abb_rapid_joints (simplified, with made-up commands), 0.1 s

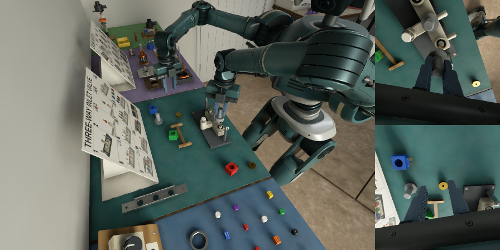R joints 104 51 -103 97 -82 87 -55, 481 -259 131, 0 0 -100, -99 -17 0, 34. L joints 121 6 -113 107 -64 65 137, 347 -30 133, 0 0 -100, -75 66 0, 17. Torso joints 396. Base. Camera 636 442 617, -22 -67 -71, -94 34 -3
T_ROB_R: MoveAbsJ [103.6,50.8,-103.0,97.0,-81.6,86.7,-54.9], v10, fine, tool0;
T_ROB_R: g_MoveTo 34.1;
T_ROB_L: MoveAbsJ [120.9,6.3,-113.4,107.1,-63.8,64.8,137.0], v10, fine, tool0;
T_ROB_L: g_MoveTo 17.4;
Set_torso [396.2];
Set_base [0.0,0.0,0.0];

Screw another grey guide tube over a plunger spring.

T_ROB_L: MoveAbsJ [120.5,5.5,-113.7,108.6,-64.6,63.4,138.8], v150, fine, tool0;
T_ROB_L: g_MoveTo 10.7;
